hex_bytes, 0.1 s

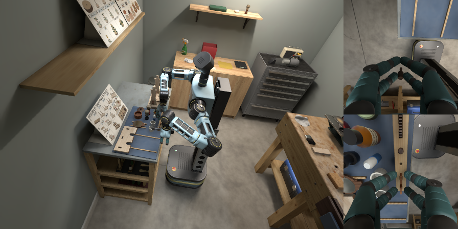R 24 1066 1121, -2 99 -10, 99 1 -13, 12, tips 19 -14 131, 19 14 131, -19 14 131, -19 -14 131. L 52 936 759, 0 100 -1, 11 1 99, 0, tips 19 6 130, 19 -7 130, -19 -13 131, -19 12 131. Base. Camera 1155, 7 67 74, 99 -11 0

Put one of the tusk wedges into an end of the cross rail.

800800800800800800E60800800800800800800800800800800800800800800800800800800FFF800800800800800800800800800800800800800800800
